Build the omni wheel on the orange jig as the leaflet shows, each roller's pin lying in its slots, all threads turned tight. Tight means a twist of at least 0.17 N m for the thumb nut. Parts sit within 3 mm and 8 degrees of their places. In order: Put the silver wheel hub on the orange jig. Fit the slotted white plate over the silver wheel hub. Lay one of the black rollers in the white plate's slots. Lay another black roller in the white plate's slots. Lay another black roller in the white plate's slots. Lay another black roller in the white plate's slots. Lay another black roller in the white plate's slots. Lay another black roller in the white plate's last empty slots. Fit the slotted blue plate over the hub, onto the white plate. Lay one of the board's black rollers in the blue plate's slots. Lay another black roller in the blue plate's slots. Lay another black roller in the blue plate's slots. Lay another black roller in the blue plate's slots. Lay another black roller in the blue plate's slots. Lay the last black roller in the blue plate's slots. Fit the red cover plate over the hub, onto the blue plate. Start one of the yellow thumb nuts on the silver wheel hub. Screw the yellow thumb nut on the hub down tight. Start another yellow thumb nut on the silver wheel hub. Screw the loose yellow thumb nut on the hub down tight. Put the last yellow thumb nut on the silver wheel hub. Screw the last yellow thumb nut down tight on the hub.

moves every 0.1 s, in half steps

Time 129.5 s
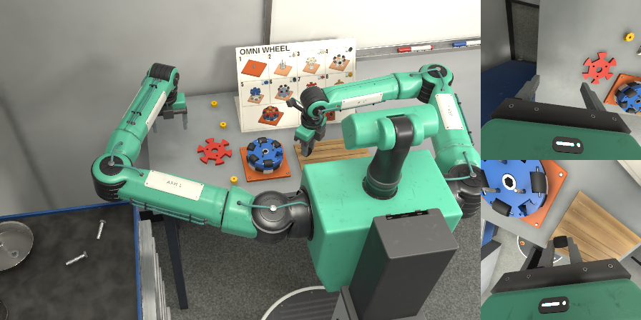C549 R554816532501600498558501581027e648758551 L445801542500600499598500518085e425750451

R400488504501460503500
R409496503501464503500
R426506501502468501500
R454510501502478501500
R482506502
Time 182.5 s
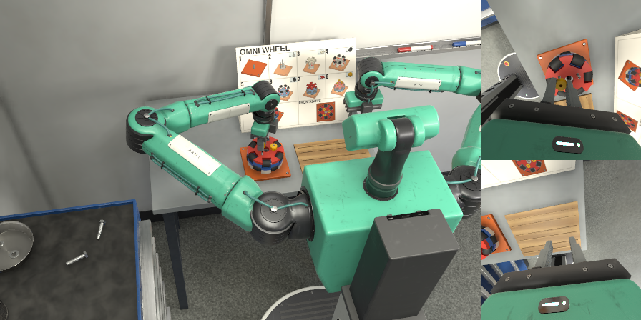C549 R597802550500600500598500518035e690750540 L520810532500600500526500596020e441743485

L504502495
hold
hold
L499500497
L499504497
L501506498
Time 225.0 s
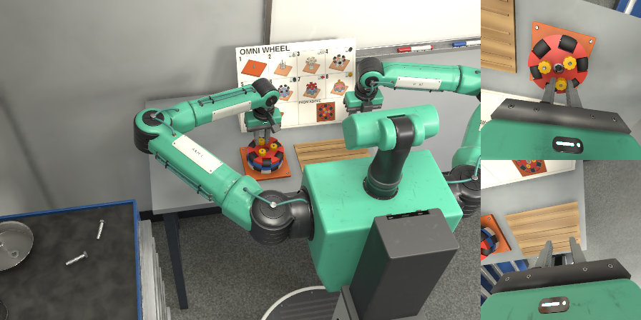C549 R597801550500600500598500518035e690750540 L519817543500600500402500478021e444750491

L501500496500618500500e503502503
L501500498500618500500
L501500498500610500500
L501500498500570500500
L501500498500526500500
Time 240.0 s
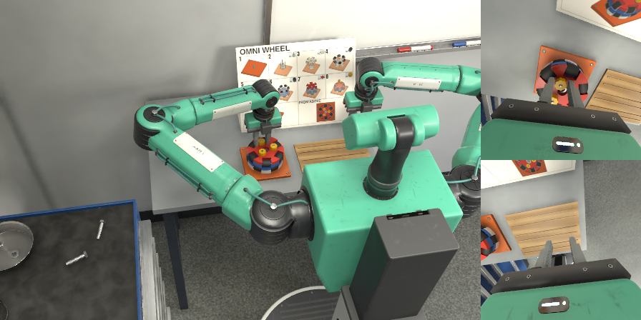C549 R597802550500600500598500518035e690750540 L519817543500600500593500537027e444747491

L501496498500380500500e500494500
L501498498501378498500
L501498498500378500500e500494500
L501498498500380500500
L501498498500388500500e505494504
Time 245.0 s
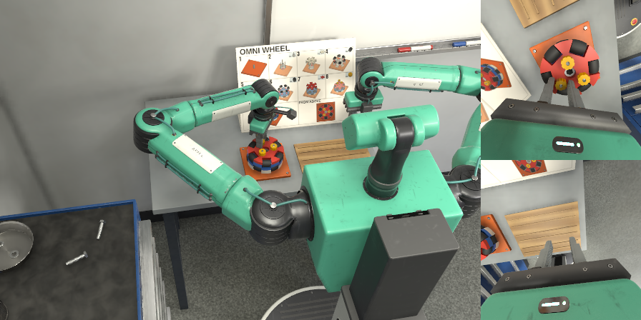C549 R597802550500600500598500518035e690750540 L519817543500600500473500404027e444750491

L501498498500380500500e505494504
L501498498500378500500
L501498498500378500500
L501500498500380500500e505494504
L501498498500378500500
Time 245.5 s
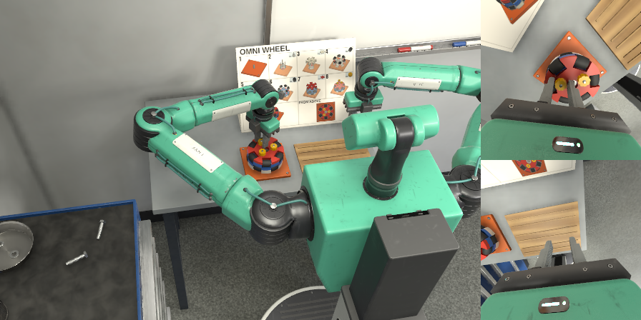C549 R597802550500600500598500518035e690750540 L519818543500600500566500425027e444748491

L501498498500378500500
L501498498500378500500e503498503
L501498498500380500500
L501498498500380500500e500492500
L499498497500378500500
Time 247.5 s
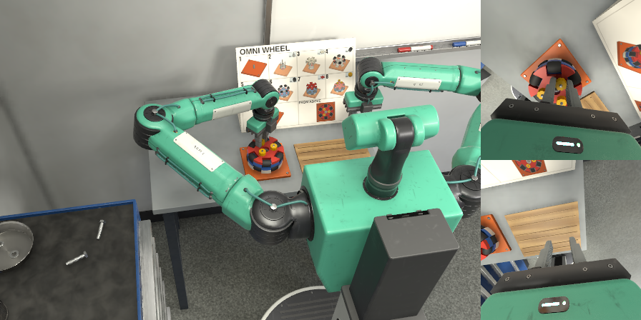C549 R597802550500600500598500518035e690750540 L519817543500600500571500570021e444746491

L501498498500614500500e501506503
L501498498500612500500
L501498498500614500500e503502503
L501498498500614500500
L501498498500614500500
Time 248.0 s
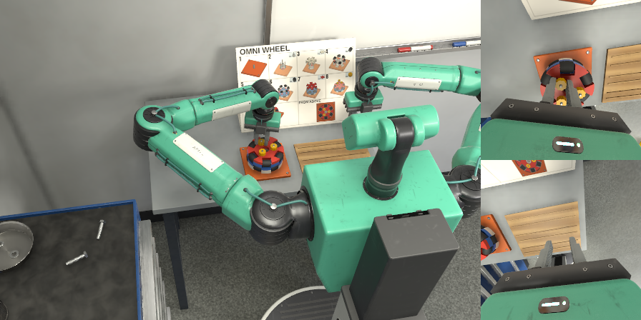C549 R597802550500600500598500518035e690750540 L519817543500600500597500474021e444747491

L501498498500614500500e501508503
L501498498500614500500
L501498498500614500500e501504503
L501498498500612500500
L501498498500612500500
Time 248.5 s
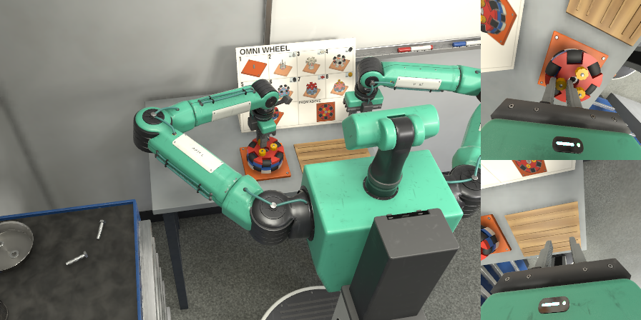C549 R597801550500600500598500518035e690750540 L519817543500600500537500407021e444749491

L501498498500614500500e503502503
L501498498500614500500
L501498498500614500500
L501498498500614500500e501506503
L501498498502614501500
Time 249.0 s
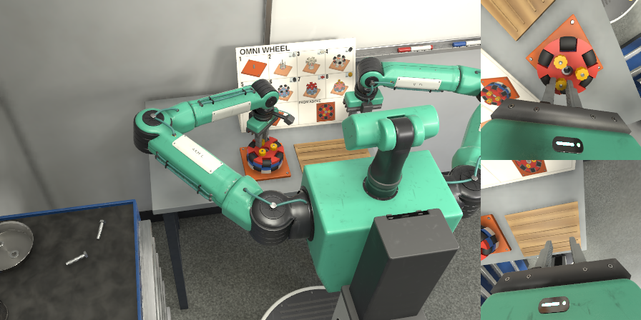C549 R597802550500600500598500518035e690750539 L519817543500600500431500428021e444750491

L501498498502614501500e503502503
L501498498500614500500
L501498498500612500500
L501498498500590500500e503504503
L501498498500562500500
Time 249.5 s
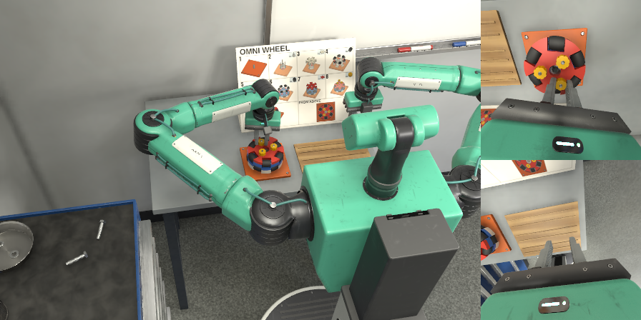C549 R597802550500600500598500518035e690750540 L519817543500600500401500511020e444751491

L501498498500534500500
hold
hold
hold
L499498497500494500500
L498498495500486500500
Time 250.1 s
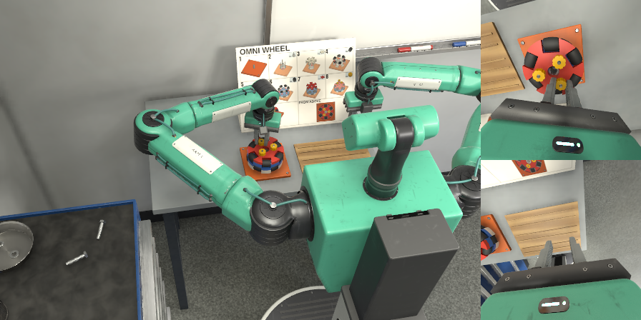C549 R597802550500600500598500518035e690750539 L519817543500600500402500519020e444751491

L496498494500482500500
L496498494500482500500
hold
L500498496500496500500
hold
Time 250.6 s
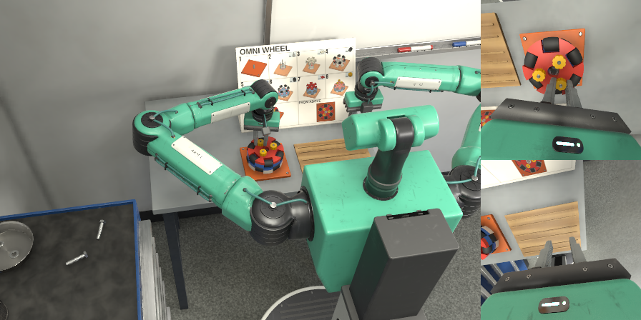C549 R597802550500600500598500518035e690750539 L519817543500600500400500507020e443751490

hold
L499498497500500500515
hold
hold
hold
L503490499
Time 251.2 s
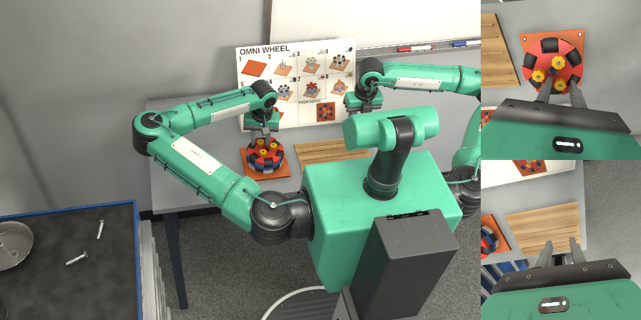C549 R597802550500600500598500518035e690750539 L518817543500600500400500507035e443751490

L501474498
L490458492500490500500e494480489
L470446484500476500500e478474468
L448444473500462500500e465480447
L430448464500454500500e458486432
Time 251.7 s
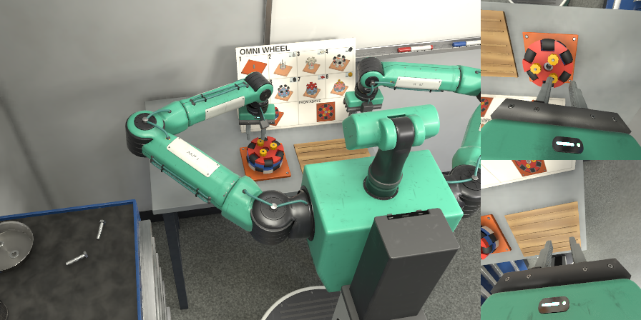C549 R597802550500600500598500518035e690750540 L513807540500600500400500492035e439747483

L421456460500452500500e457490423
L419460460500452500500e459496419
L417462459500450500500e463502419
L415466458500450500500e466504416
L425478462499456502500
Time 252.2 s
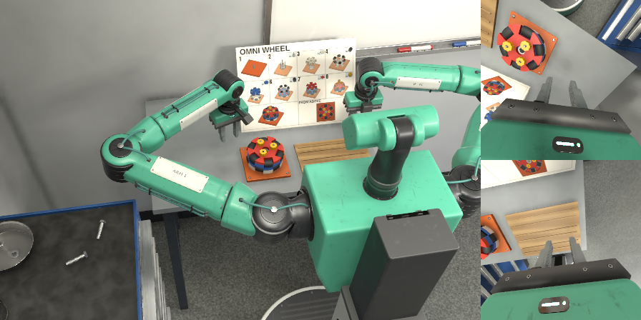C549 R597802550500600500598500518035e690750539 L491797529501600501414501449035e428746461

L441494470499464502500
L462504481498476499500
L484504492498488499500
L497500497499496502500
hold
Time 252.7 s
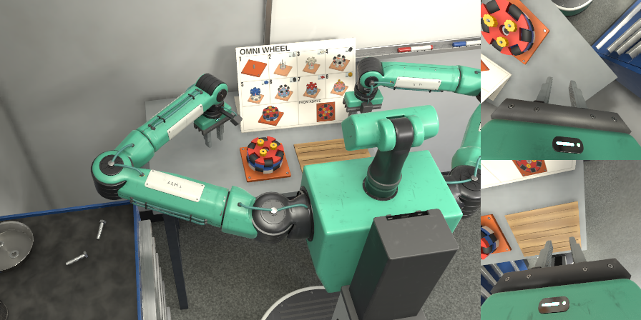C549 R597802550500600500598500518035e690750540 L482797525501600500426500433035e425748452

hold
L503498499
hold
hold
hold
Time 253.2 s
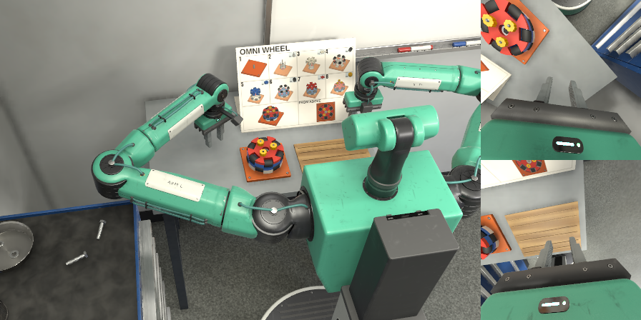C549 R597802550500600500598500518035e690750540 L482797525500600500426500433035e425748452

hold
hold
hold
hold
hold
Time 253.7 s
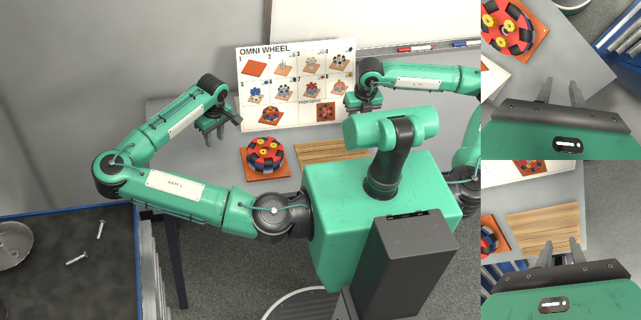C549 R597802550500600500598500518035e690750540 L482797525500600500426500433035e425748452

done
